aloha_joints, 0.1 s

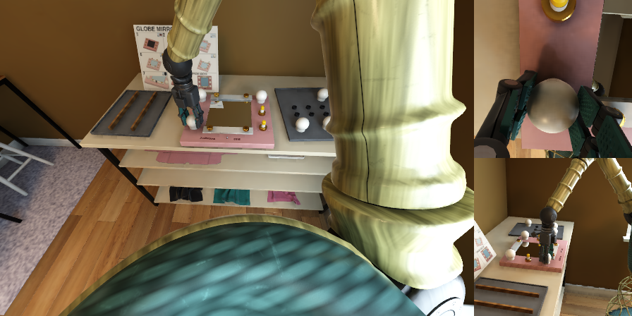R joints 144 0 22 106 -18 -41 67, 704 -31 63, 1 1 -100, -57 -82 -1, 49. Torso joints 460. Base. Head -19 52. Camera 121 -25 521, 58 -20 -79, -33 -95 0
[2.517, -0.005, 0.376, 1.848, -0.323, -0.712, 1.167, 0.43, 0.460, 0.000, 0.000, 0.000, -0.333, 0.913]

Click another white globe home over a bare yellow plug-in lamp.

[2.517, -0.004, 0.377, 1.845, -0.322, -0.719, 1.166, 0.59, 0.461, 0.000, 0.000, 0.000, -0.332, 0.913]
